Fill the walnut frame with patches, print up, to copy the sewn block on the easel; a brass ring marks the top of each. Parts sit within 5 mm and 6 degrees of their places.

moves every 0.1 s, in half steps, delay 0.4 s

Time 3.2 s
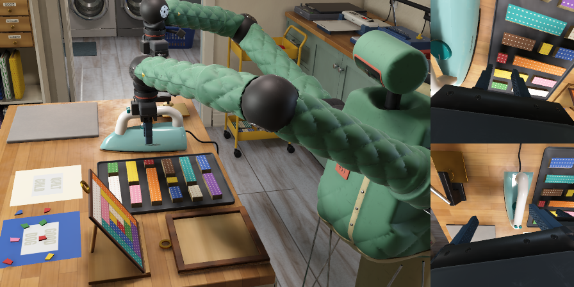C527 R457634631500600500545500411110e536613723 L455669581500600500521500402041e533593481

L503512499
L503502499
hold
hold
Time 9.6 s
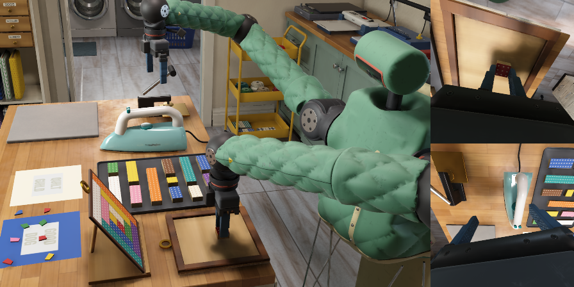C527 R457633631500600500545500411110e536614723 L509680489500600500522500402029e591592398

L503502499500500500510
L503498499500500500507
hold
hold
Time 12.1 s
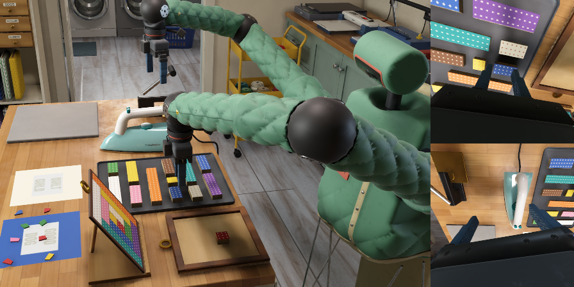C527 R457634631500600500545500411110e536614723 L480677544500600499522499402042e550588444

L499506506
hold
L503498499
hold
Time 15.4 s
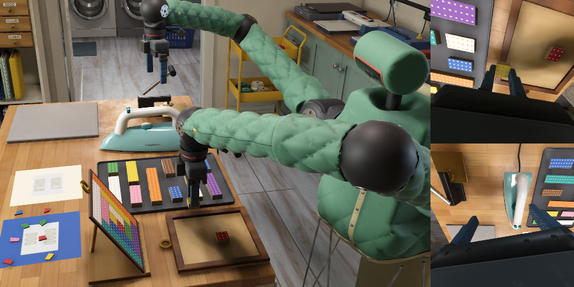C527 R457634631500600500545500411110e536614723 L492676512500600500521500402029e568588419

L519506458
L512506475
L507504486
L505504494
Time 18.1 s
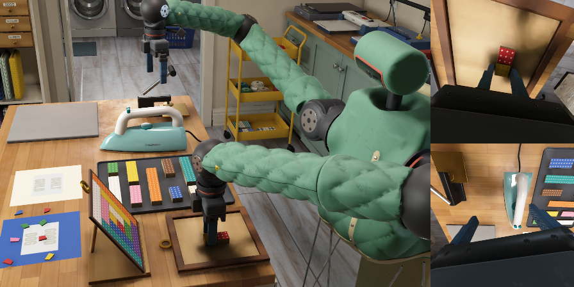C527 R457634631500600500545500411110e536614723 L502684488500600500521500402036e586595399

L491478564e452486543
L486488582500498500518e437486556
L484496590e429490563
L485498589500498500509e431492562
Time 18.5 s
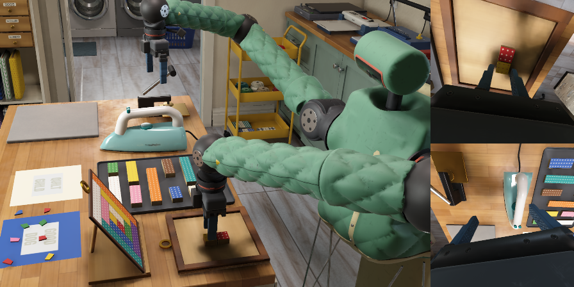C527 R458633631500600500545500411110e536614723 L502680489500600500521500402036e587592401

L487498590e434494566
L486498591502500501508e435494568
L486498591e436498571
L485498589501498503500e440500571
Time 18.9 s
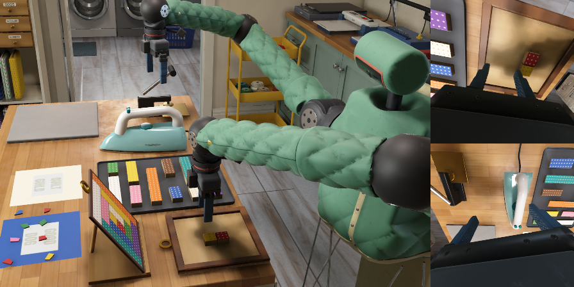C527 R457634631500600500545500411110e536614723 L499677506500600500522500402054e576588411

L487504576e446504565
L491506558500498500500e456506552
L497506538
L500508522
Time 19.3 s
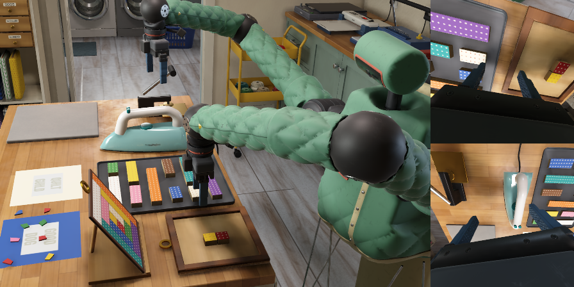C527 R457633631500600500545500411110e536614723 L495677525500600500522500402071e564585425

L501506512
L501504503
L502502501
hold
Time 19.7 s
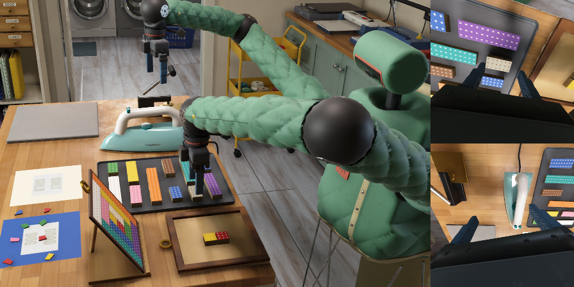C527 R457634631500600500545500411110e536614723 L492679539500600500524500403071e556585436

hold
hold
L503508499
L503520499
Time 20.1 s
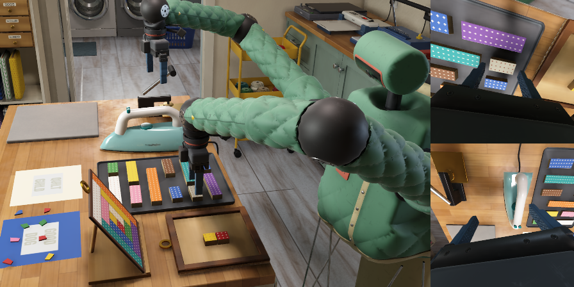C527 R457633631500600500545500411110e536614723 L492681541500600500524500403071e555586438

L503520499
L503514499
L503506499
L503502499
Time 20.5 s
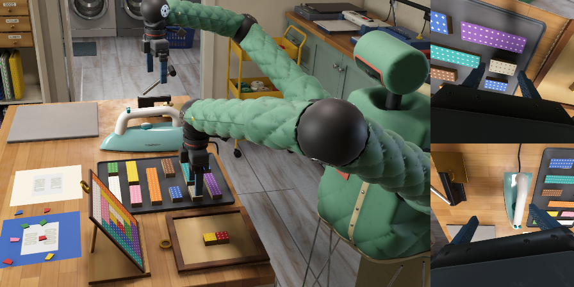C527 R458633631500600500545500411110e536614723 L492682541500600500524500403071e554586438

hold
L503498499500500500480
hold
hold
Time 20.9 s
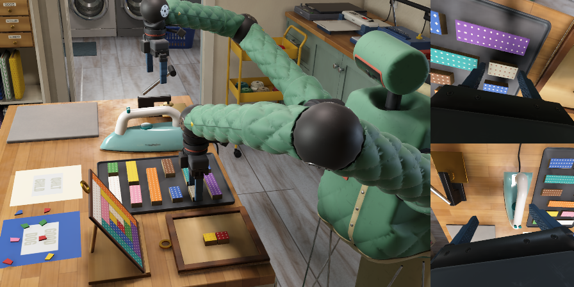C527 R457633631500600500545500411110e536614723 L492685541500600500524500403071e553588438

hold
hold
hold
L503488499
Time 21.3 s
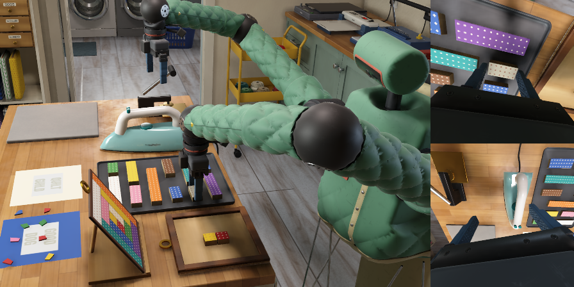C527 R457633631500600500545500411110e536614723 L492685541500600500524500403059e553588438

L503476499500500500490
L505466494500508500500e504494500
L507462486500522500500
L511464474500532500500
L511470463500538500500
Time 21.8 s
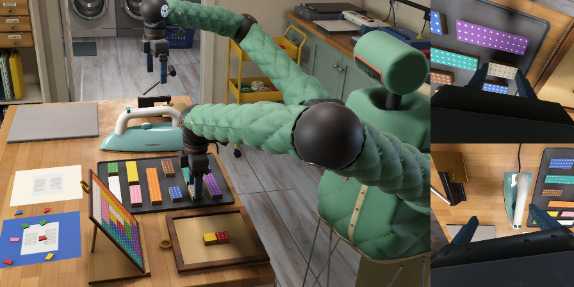C527 R457634631500600500545500411110e536614723 L492684541500600500524500403059e553588438

L513482455500540500500
L513490455500540500500e512522461
L515496456500538500500
L517496457500540500500
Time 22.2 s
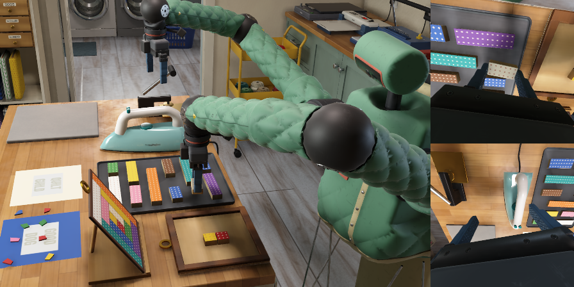C527 R458633631500600500545500411110e536614723 L493677537500600500506500400058e557587434

L515498456500538500500
L515498456500538500500e514526467
L514498458499538502500
L515496456499538502500
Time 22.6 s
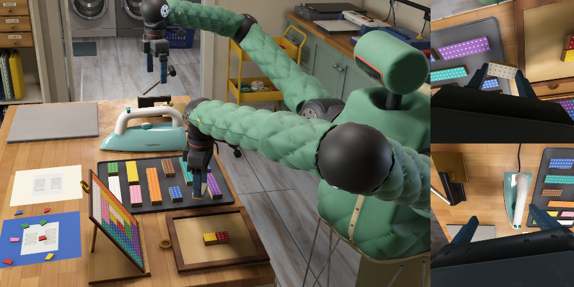C527 R457633631500600500545500411110e536614723 L496676527500600500476500403058e561591424

L515496456500540500500
L515498456500540500500
L513498455498540499500e517522470
L515498456498540499500e517524470
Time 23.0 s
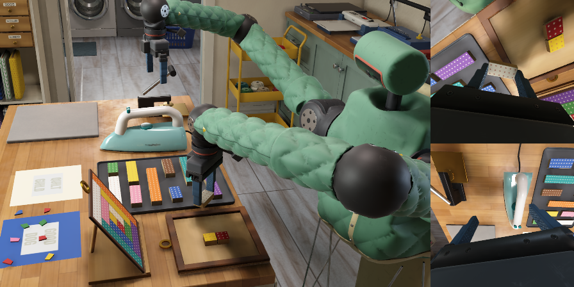C527 R457633631500600500545500411110e536614723 L498676518499600500449500414058e566596415

L515498456500538500500e520526469
L515500456500538500500e523526467
L513500460500538500500e518526473
L512502466500540500500e511528477
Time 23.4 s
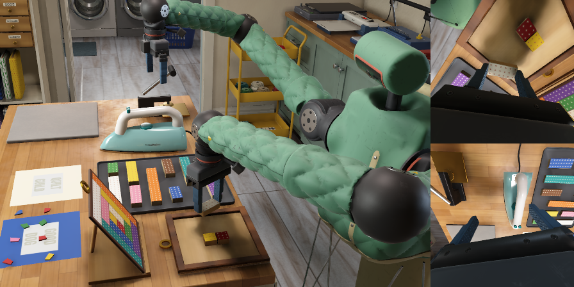C527 R457633631500600500545500411110e536614723 L501676508500600500426500433058e572601407

L509506478500536500500e503526484
L505506485499530502500e497522492
L504506491499524502500e496518496
L504504496500514500500
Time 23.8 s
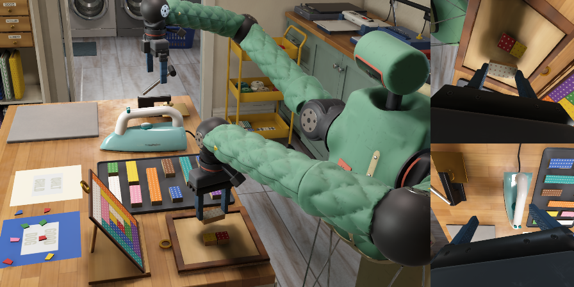C527 R458633631500600500545500411110e536614723 L504676500500600500409500457058e578606399

hold
L503500499
hold
hold
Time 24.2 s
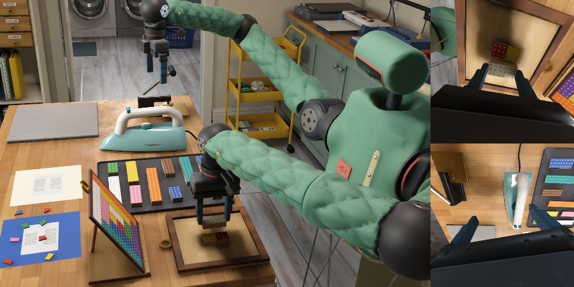C527 R457634631500600500545500411110e536614723 L504678497500600500403500477058e580610396

hold
L502506501500502500500
L502514501
L502516496
L503512495
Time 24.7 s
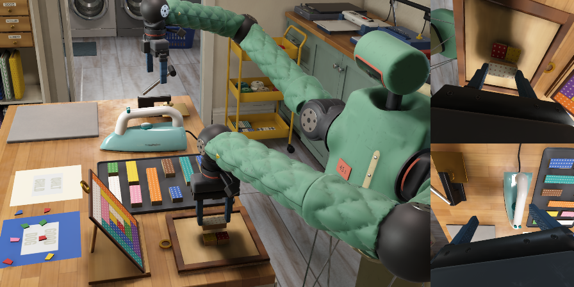C527 R457633631500600500545500411110e536614723 L504678497500600500402500478058e580610396

L504510496
L504508497
L503506499
L503504499500500500510
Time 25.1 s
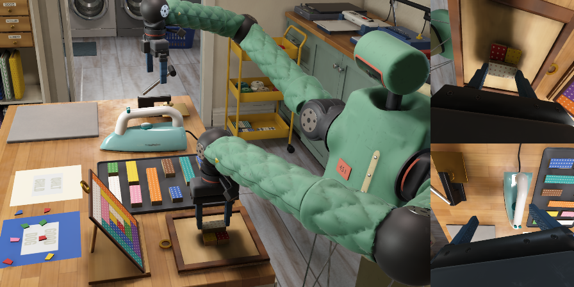C527 R457634631500600500545500411110e536614723 L504682496500600500402500479058e579612396

L503500499500500500507
hold
hold
hold
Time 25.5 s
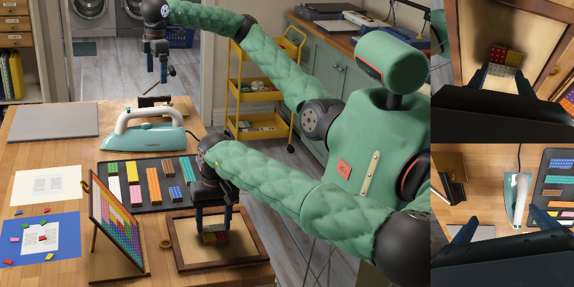C527 R457633631500600500545500411110e536614723 L504684496500600500402500479060e579614395

L503498499
hold
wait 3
L503486499499500502500
L501474503499498502500e496486509
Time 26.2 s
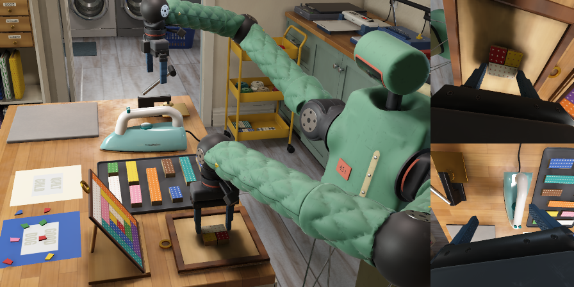C527 R457633631500600500545500411110e536614723 L504684496500600500402500479065e579614395

L488466514500486500500e482478522
L471466532500472500500e464474538
L449476553500464500500e439480557
L433488567500462500500e423484569
L429496572500462500500e420488576
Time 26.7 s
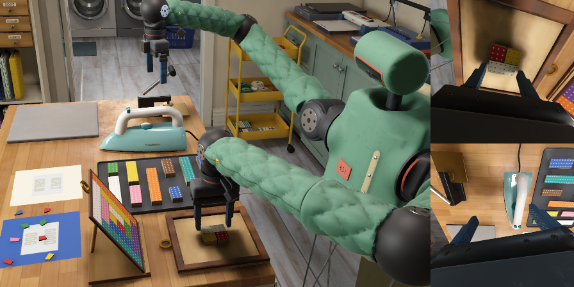C527 R457633631500600500545500411110e536614723 L504681497500600500403500477065e579612396

L431496573501462503503e424492578
L431498573501462503500e426494582
L428496574501460503500e428496587
L429496572500462500500e432498589
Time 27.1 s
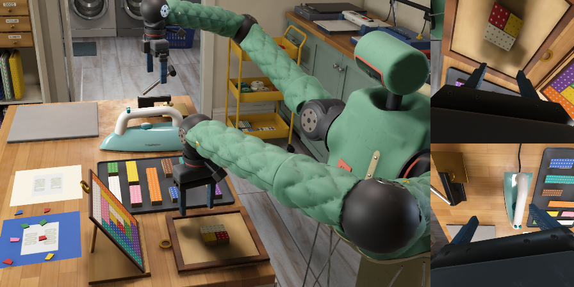C527 R457634631500600500545500411110e536614723 L490677511501600499414500449065e564605410

L429498572500462500500e433502592
L429498572501462503500e437504592
L429496572501462503500e442506596
L428496574501462503500e444510600
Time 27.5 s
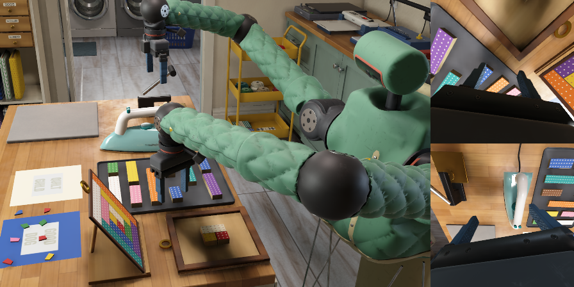C527 R457633631500600500545500411110e536614723 L476677525500600500430500429068e554603423

L431496573501462503503e446516600
L431496573499462502500e448520606
L428498574499460502500e450524611
L426498573501460503500e453528613
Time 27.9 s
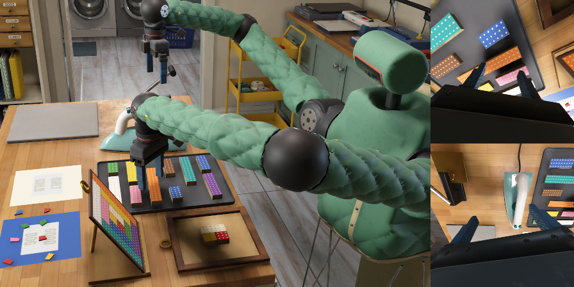C527 R457634631500600500545500411110e536614723 L459677541501600500453500412068e541602443

L430500570501462503500e458532613
L441502560501462503500e464532605
L454506549501462503500e472532589
L470508530502466501500e478530567
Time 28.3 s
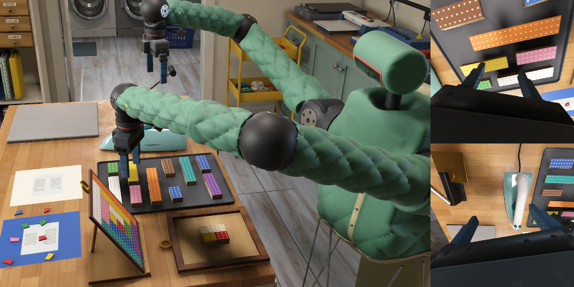C527 R457633631500600500545500411110e536614723 L444677557500600499480499402071e532604464

L483508516502472501500
L493506505499482502500
L499504502499492502500
L500500500
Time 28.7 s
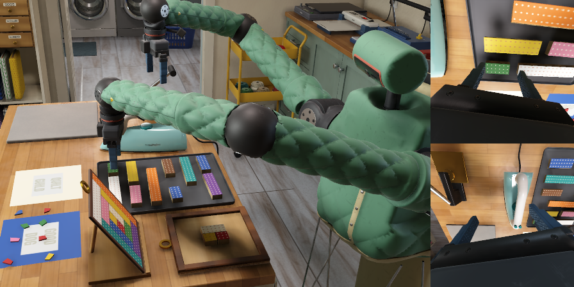C527 R457634631500600500545500411110e536613723 L431679570500600500508500400071e526608483

hold
L503498499
hold
L504498497
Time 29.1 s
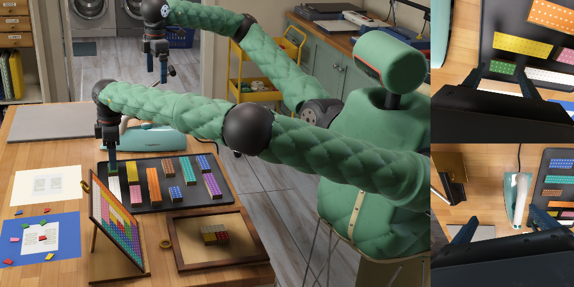C527 R458633631500600500545500411110e536613723 L429680571500600500519500402071e525609487

L502508496500498500500
L502518496
L503520499
L503514499
hold
L503500499
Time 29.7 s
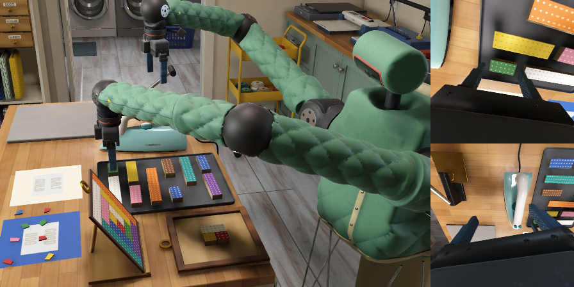C527 R458633631500600500545500411110e536613723 L429681571500600500520500402071e524610487

L503498499502500501479
hold
hold
hold
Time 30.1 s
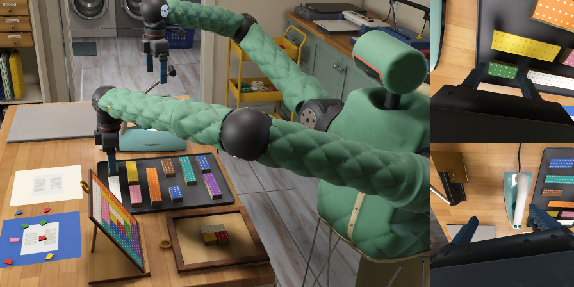C527 R457634631500600500545500411110e536613723 L429685571500600499520500402071e524612487

L504494500
L504482500
L506470496e498498517
L520462483
L538460468
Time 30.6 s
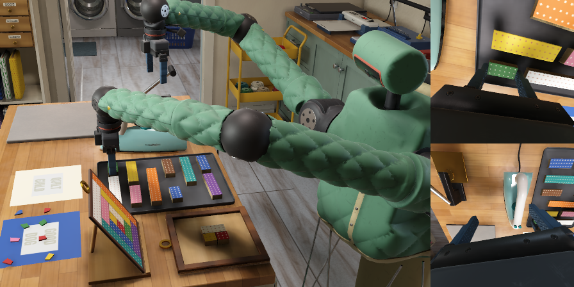C527 R457633631500600500545500411110e536613723 L429685571500600500520500402059e524612487

L558466450500498500500e520472445
L574474436e528468429
L581482431e531474419
L584492430e533480420
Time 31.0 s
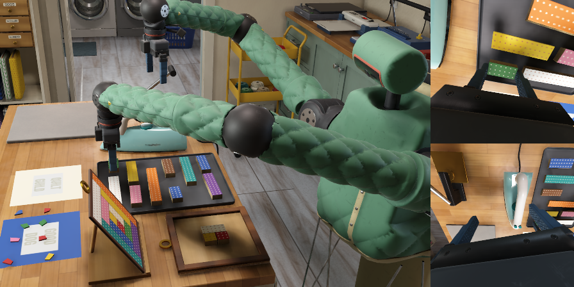C527 R457634631500600500545500411110e536613723 L430681570500600500520500402058e525608485

L584496430e534482421
L583498432e537484425
L583498432e539486426
L583498432e542490429
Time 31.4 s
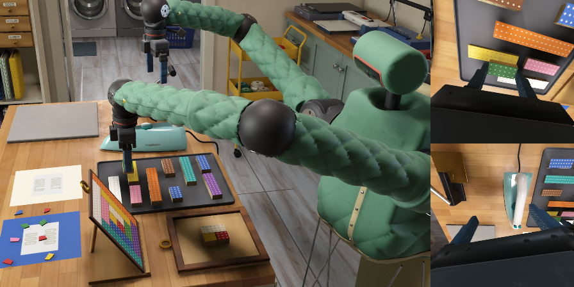C527 R458633631500600500545500411110e536613723 L444676558499600500521500402058e533599467

L582498429e543492430
L581496431e547492432
L580496432e548494434
L582498433e551498434
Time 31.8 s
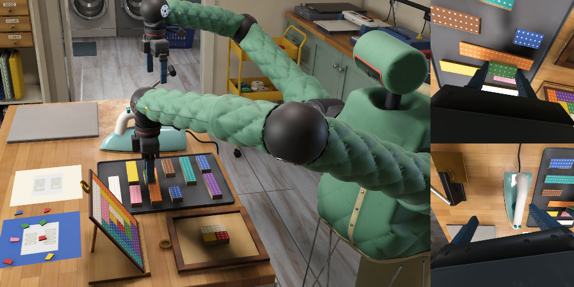C527 R457634631500600500545500411110e536614723 L462676543499600500521500402058e543593449

L581498431e554498435
L581498431e556498436
L581498431e558502437
L581496431e563504440
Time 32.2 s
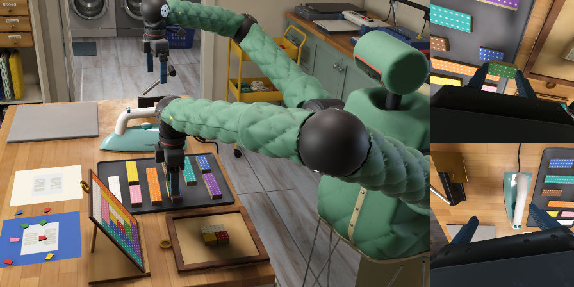C527 R458633631500600500545500411110e536614723 L479676528499600500521500402058e556589432

L583498432e568506440
L580500432499498497500e567510441
L566502443e555510451
L553504457e543512463
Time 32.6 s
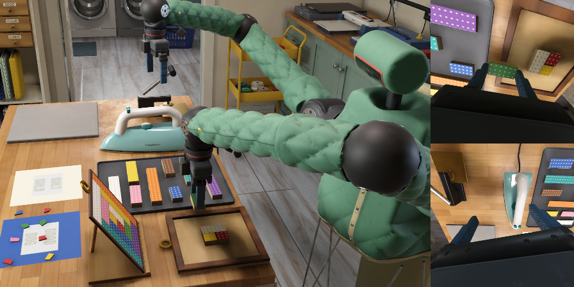C527 R458633631500600500545500411110e536614723 L496676514499600500521500402058e571587416

L537506471500500500500e525510477
L523508480
L512506490
L507504495
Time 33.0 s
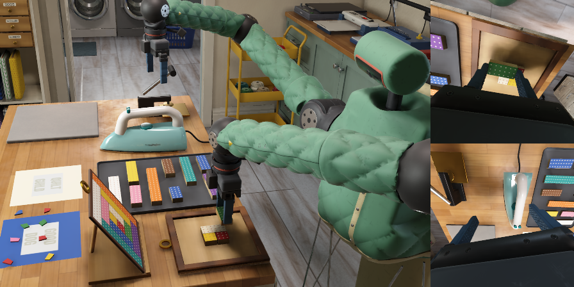C527 R458633631500600500545500411110e536614723 L512676500500600500522500402058e587588403

hold
hold
L503498499
hold
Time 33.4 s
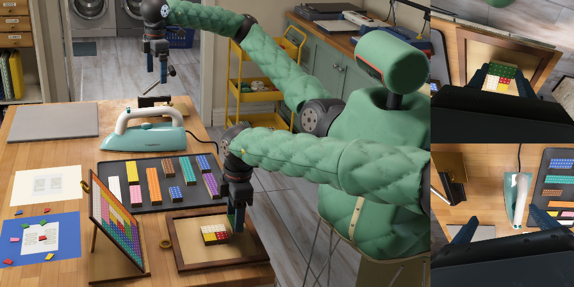C527 R457634631500600500545500411110e536614723 L518678495500600500522500402058e593589399

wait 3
L502498501
hold
hold
L503498499
hold
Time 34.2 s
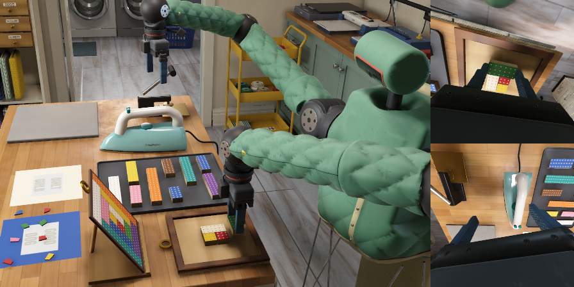C527 R457633631500600500545500411110e536614723 L518678495500600500522500402058e593590399

L501498498
L500500496
L498504495
L499510497
L500512500
L498512499
L498512499
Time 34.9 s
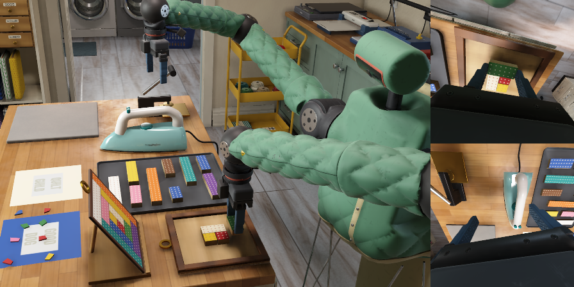C527 R457633631500600500545500411110e536614723 L517679495500600500522500402058e592590399

L501510498
L501506498
L503504499
L503502499499500502510
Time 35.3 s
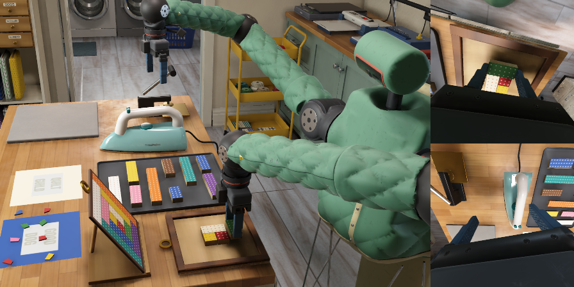C527 R457633631500600500545500411110e536614723 L516682495500600500522500402058e591591399

L503500499499500502507
hold
hold
hold
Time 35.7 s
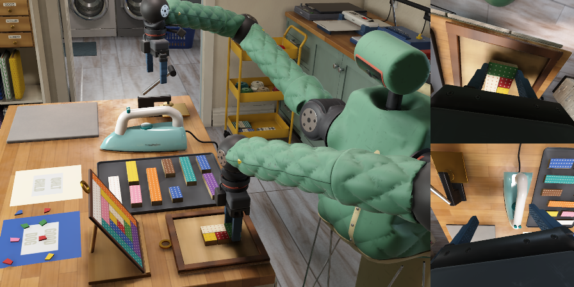C527 R457633631500600500545500411110e536614723 L516684495500600500522500402058e590592399

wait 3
L503486499501500498500
L503474504
L497466523e484482523
L492468547500500500506e464476540
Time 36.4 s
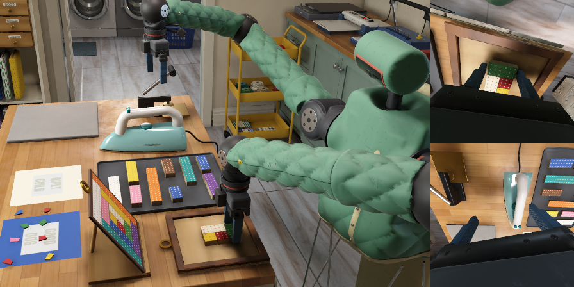C527 R457633631500600500545500411110e536614723 L516684495499600500522500402065e590592399

L484476577e439476557
L481486598500500500508e421480570
L478494607e415484581
L479498610500500500506e416488585
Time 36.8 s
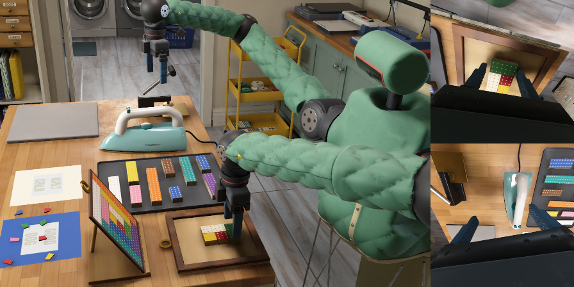C527 R458633631500600500545500411110e536614723 L516680497500600500522500402065e590590400

L480498608e419492587
L482496609502500501506e422494591
L481496611e425498593
L478496612502500501506e428500596
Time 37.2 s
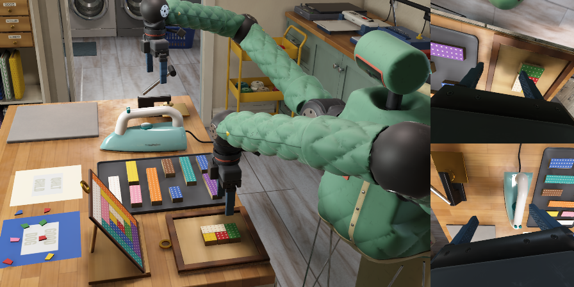C527 R457634631500600500545500411110e536614723 L510677519501600500522499402083e572583419

L479498606e435504595
L481498607502500501506e439508597
L481500607e442510599
L480500604
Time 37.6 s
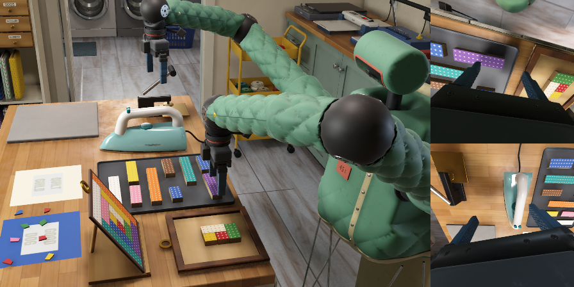C527 R457633631500600500545500411110e536614723 L506677540501600500522500402089e561581434

L483502590
L487506572
L493508546
L497508528e481510538
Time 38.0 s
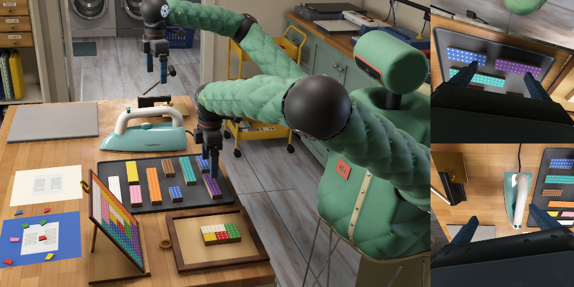C527 R457633631500600500545500411110e536613723 L501677564501600500522500403101e549581454

L500508513e487508527
L502504505499500502500e489512517
L502502501e488514510
Le490510506
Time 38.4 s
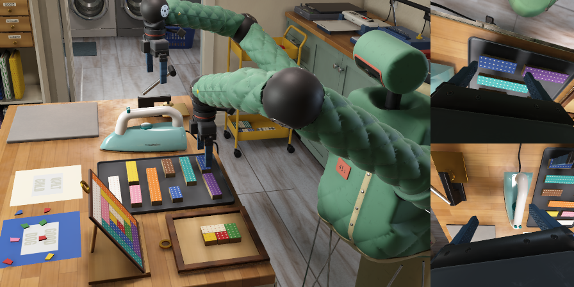C527 R457634631500600500545500411110e536613723 L498679580501600500522500403101e542583468

hold
hold
L503510499
L503520499
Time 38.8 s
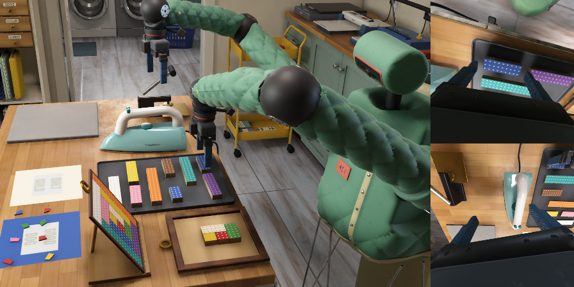C527 R458633631500600500545500411110e536613723 L497681582500600500522500403101e541583471

L503520499
L502514496
L504506497502500501500
L503500499
